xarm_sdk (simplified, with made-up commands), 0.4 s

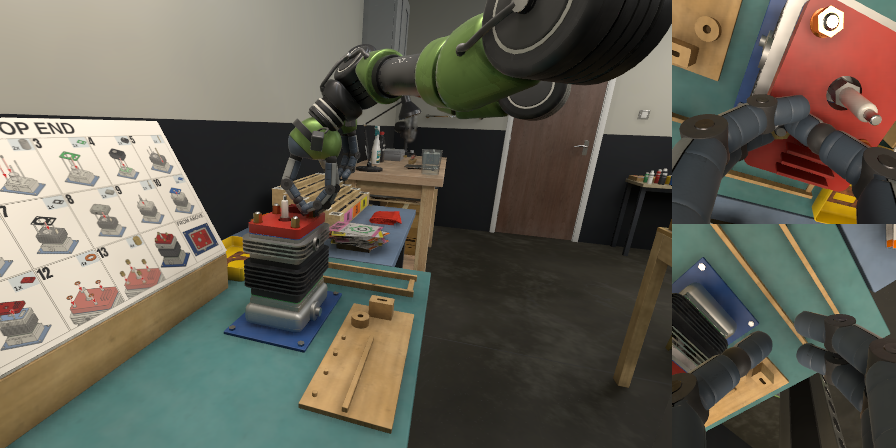R 539 -266 248, 0 0 -100, -43 -90 0, 15, tips 0 -16 145, 12 15 147, -12 15 146. L 514 -79 208, 2 11 -99, 93 37 6, 0, tips 0 9 143, 12 6 140, -12 -12 146. Base. Camera 252 468 354, 35 -90 -27, -93 -37 4
right.set_servo_cartesian([538.7, -265.8, 247.6, 179.9, 0.0, -25.7])
right.set_gripper_position(98)
right.move_thumb(0.0, -16.4, 145.4)
right.move_index(11.5, 15.3, 147.0)
right.move_middle(-11.5, 15.2, 146.5)
left.set_servo_cartesian([514.1, -79.4, 208.5, 176.7, -5.4, 112.0])
left.set_gripper_position(0)
left.move_thumb(0.0, 8.8, 143.2)
left.move_index(11.5, 6.5, 139.8)
left.move_middle(-11.5, -11.5, 146.0)
base.move(0.0, 0.0, 0.0)

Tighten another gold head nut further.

right.set_servo_cartesian([538.4, -265.8, 247.7, 180.0, 0.0, -25.7])
right.set_gripper_position(99)
right.move_thumb(0.0, -15.7, 145.6)
right.move_index(11.5, 15.2, 146.8)
right.move_middle(-11.5, 15.3, 146.4)
left.set_servo_cartesian([514.4, -80.3, 208.7, 179.0, -1.7, 101.6])
left.move_thumb(0.0, -24.1, 119.4)
left.move_index(11.5, 21.8, 129.0)
left.move_middle(-11.5, 22.4, 126.0)
base.move(0.0, 0.1, 0.0)
